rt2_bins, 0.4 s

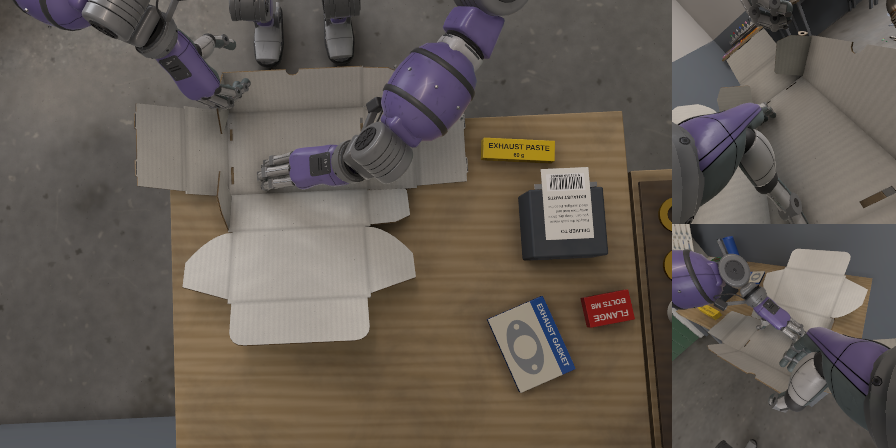R 389 -74 936, -36 48 -80, 93 23 -28, 46, tips 15 17 124, 21 77 126, 4 77 125, -12 78 122. L 533 40 797, 0 1 -100, -1 100 1, 96, tips 15 37 106, 22 -130 107, 3 -133 105, -13 -131 104. Base. Camera 759 74 2057, -10 0 -99, 4 100 -1

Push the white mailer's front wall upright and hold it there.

0 123 159 110 73 114 129 132 128 128 128 128 128 128 128 128 128 128 128 128 128 128 124 128 128 128 0 128 128 128 128 128 128 129 130 129 128 128 128 128 128 128
